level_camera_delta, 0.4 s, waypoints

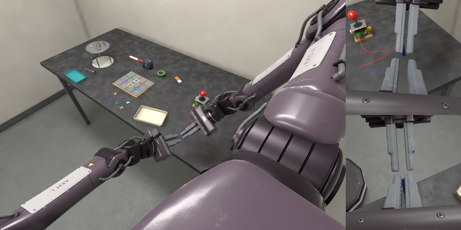R 48 585 396, -75 61 -25, -47 -23 85, 5. L 14 592 379, 74 43 52, 47 23 -85, 13. Camera 737, 0 76 65, 100 0 0

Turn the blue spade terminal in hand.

R500500500500500500495 L510506507499500501500
